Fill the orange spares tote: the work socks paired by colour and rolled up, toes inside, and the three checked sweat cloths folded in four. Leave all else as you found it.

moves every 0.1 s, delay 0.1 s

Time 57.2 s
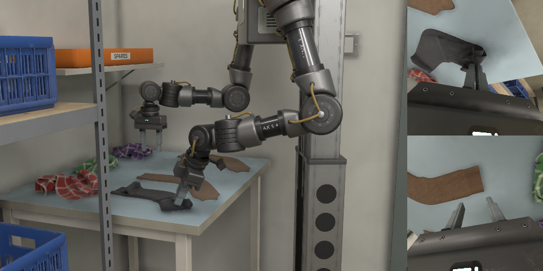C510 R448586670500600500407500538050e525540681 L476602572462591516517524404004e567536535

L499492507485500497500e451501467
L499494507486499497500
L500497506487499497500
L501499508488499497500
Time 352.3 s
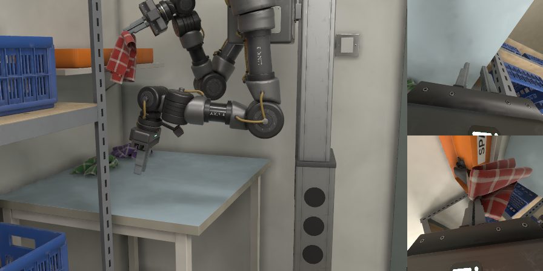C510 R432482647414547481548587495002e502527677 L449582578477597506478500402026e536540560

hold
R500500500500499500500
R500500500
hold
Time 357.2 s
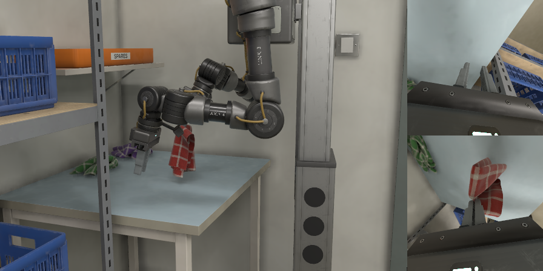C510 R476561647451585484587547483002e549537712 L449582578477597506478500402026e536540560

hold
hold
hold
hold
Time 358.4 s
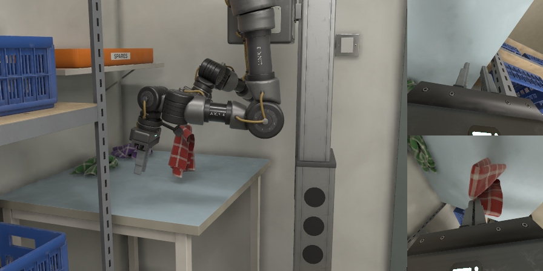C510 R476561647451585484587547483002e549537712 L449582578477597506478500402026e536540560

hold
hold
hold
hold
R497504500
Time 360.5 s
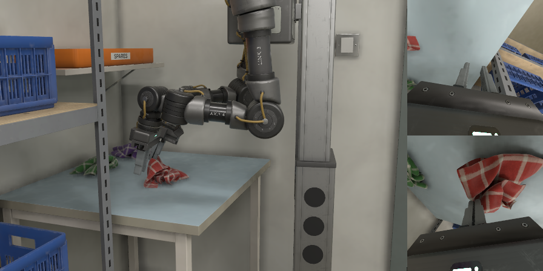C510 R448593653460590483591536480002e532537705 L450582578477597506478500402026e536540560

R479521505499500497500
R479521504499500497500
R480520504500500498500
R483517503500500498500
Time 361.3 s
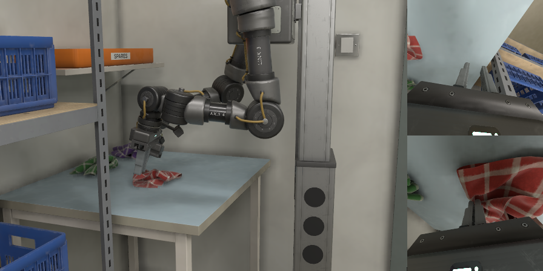C510 R436605656465592481593531480002e519535701 L449582578477597506478500402026e536540560

hold
hold
hold
L498500503500503500510
L497500507499508500500
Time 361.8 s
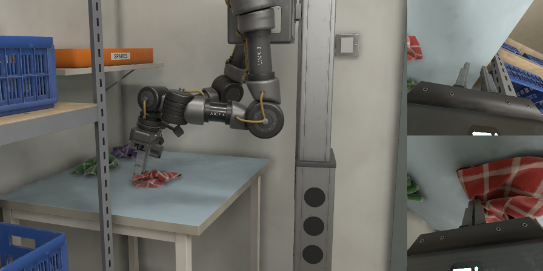C510 R435606656465592481593531480002e519534701 L449582579477597506477500403026e536541561

L494499512498513501500
R500500500 L492499515498516501500
L491499517498518501500
L492499518498519501500
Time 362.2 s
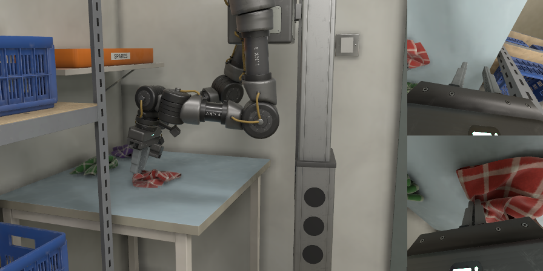C510 R435606656465592481593531480002e519534701 L447582584477597508458498409036e532541563

L492499518497519501500
L492499518498519501500
L492500518498519501500
L493500518498519501500
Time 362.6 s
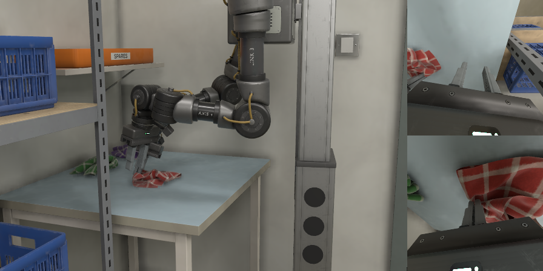C510 R435606656465592481593531480002e519534701 L444582591478597511437494423036e528541567

L494500518497519501500
L496501519498519501500
L496501519498519502500
L496501520498519502500
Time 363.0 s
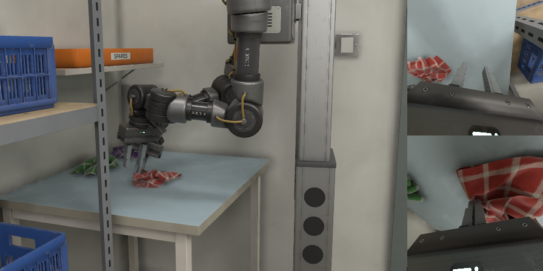C510 R435606656465592481593531480002e519534701 L442582597480597513421491439036e524541569

L496501519498519502500
L496501520498519501500
L496501520498518501500
L497501520498518501500
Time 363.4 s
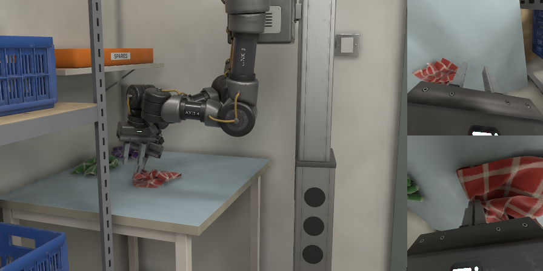C510 R435606656465592481593531480002e519534701 L440583606481597515407488465036e519540572

L497502519497518501500
L498503520496519501500
L498503520496519500500
L499504520496518500500
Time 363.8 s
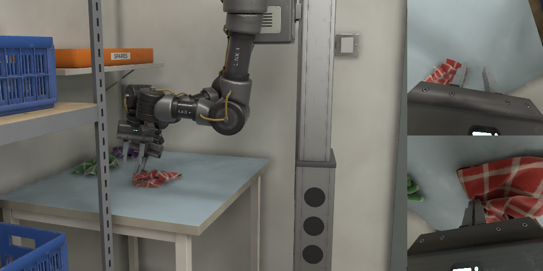C510 R435606656465592481593531480002e519534701 L439584613484598514402485490036e513540573

L498503521496518500500
L498504520495518500500
L499503517496515500500
L499502512497511500500
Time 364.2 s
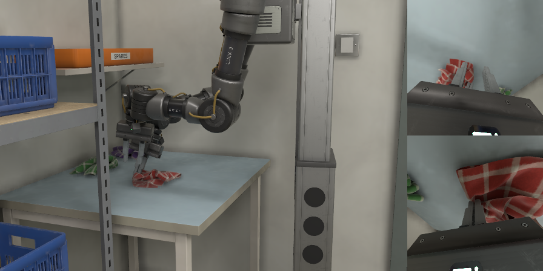C510 R435606656465592481593531480002e519534701 L438585621487598512402486514036e505538575

L500501507498507500500
L500500505499504500500
L500500503500502500500
L500500501
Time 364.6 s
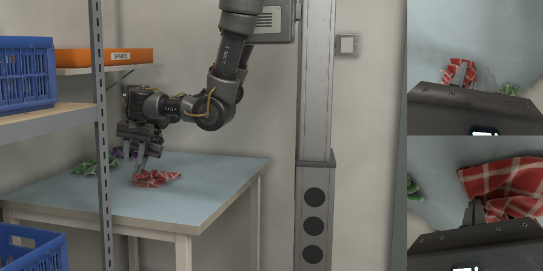C510 R435606656465592481593531480002e519534701 L438585623488599511403486521036e503538575

hold
hold
R500500500500500500522
hold
hold
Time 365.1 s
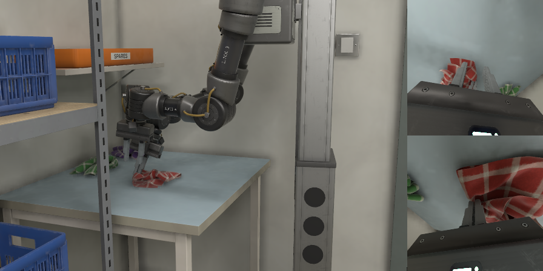C510 R435606656465592481593531480009e519534701 L438585623488599511403486521036e503538575

hold
hold
hold
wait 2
R501492501 L501501500500500500484
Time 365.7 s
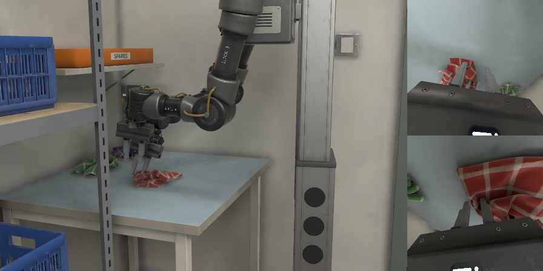C510 R435606656465592481593531480024e519534701 L438585623488599511403486521036e503538575

R502483502 L502501500
R504474503498503500500 L504503501
R508469504496506500500 L506504502500499499500
R514470505494511500500 L508506502499498499500
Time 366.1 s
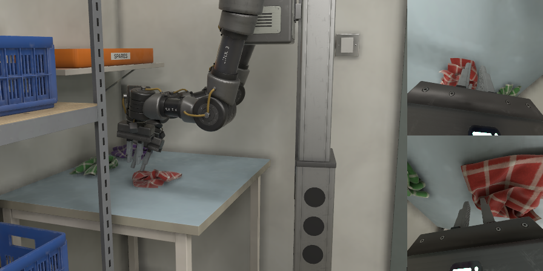C510 R437597657465591480592530476024e523536701 L439587624488599511403486521020e504538575

R518474505492514501500 L508506502499498499500
R520477504490517501500 L508507503499498499500
R521477504490517501500 L508507503499497498500
R522478504489517501500 L508507504499497498500
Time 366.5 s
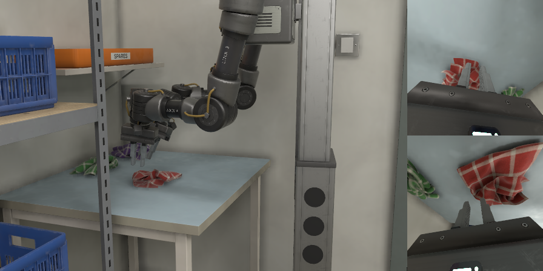C510 R444587659459588477584527454024e535539699 L443589625490599509402488518020e504538573

R523480505489517502500 L508508504499497498500
R525482504488516502500 L509508505499497498500
R526484503488515503500 L509508506499497498500
R527485503487514503500 L509508506499498498500
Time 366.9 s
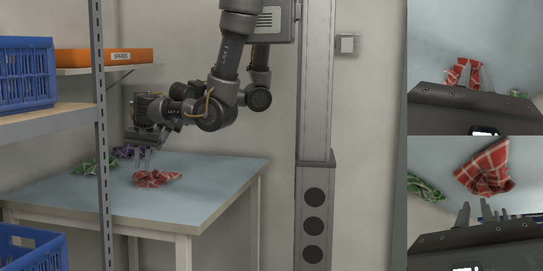C510 R453580661453584474573521435024e547541696 L445592626492599508401491514020e504538573

R527485503487514503500 L509509506498498497500
R526486501487514503500 L509509506499498497500
R524489500487514503500 L508509506499497497500
R520493499489511502500 L506508505500498497500
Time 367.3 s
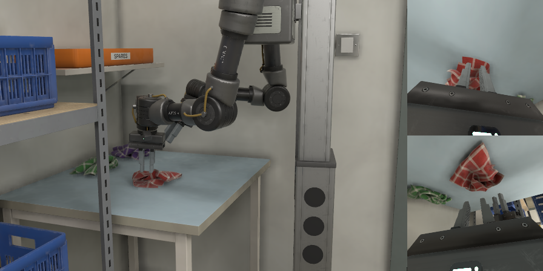C510 R464574661443576470556510418024e568540692 L449596629496600505401495511020e504538574

R514495498491508502500 L504506504500499497500
R508498499494505501500 L502504503500499498500
R505499500497503501500 L501502502
R502500500
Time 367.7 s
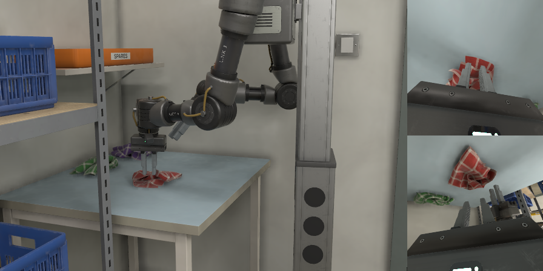C510 R468573661439572468549503413024e576538689 L451598630499600505400498509020e503538575

L500500500
hold
hold
L500505500
